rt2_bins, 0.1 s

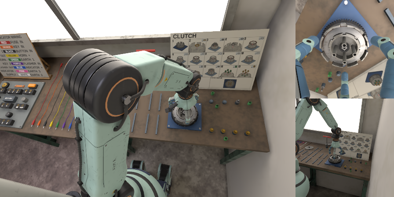R 344 -213 90, 0 0 -100, 97 23 0, 115, tips 0 -66 147, 57 33 147, -57 33 147. Base. Camera 21 -212 810, 45 23 -87, 15 -97 -18

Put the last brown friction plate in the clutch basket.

0 126 144 130 128 128 127 41 128 128 128 128 128 128 128 128 128 128 128 128
